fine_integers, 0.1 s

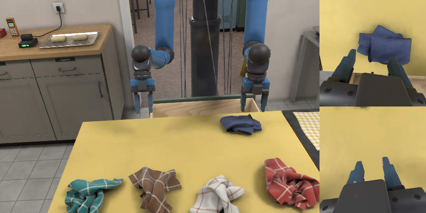R 536 -322 921, 50 0 -87, 0 -100 0, 40. L 526 111 895, 10 -3 -99, -9 -100 2, 68. Base. Camera 1492 -210 1547, -84 -4 -54, -1 100 -7
53639,-32207,92070,30322,-40,8133,4032,52569,11102,89507,31078,-1421,1531,6755,0,0,0

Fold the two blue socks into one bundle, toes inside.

53649,-32192,92070,30322,-38,8134,4032,52577,10866,89474,31336,-1455,1659,6755,1,-3,-1
